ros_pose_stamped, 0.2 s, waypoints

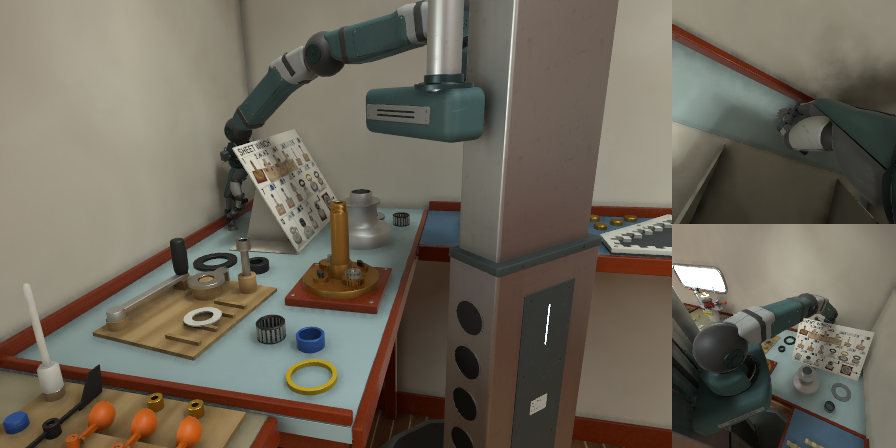R 615 301 52, -48 -25 -84, 75 38 -54, 0, tips 33 78 95, 28 110 121, 5 40 64. Base. Camera -624 671 408, 84 -45 -30, -48 -88 -4
pose: {position: {x: 0.6152, y: 0.3007, z: 0.0520}, orientation: {x: -0.501, y: -0.818, z: 0.241, w: 0.148}}
gripper: {position: 0.0000}
thumb: {thumb_x: 0.0327, thumb_y: 0.0781, thumb_z: 0.0945}
index: {index_x: 0.0284, index_y: 0.1099, index_z: 0.1213}
middle: {middle_x: 0.0051, middle_y: 0.0400, middle_z: 0.0644}
base: {forward: 0.0000, left: 0.0000, turn_left: 0.000}

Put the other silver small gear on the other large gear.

pose: {position: {x: 0.6110, y: 0.3036, z: 0.0509}, orientation: {x: -0.501, y: -0.818, z: 0.242, w: 0.148}}
thumb: {thumb_x: 0.0327, thumb_y: 0.0782, thumb_z: 0.0946}
index: {index_x: 0.0294, index_y: 0.1099, index_z: 0.1213}
middle: {middle_x: 0.0051, middle_y: 0.0400, middle_z: 0.0643}
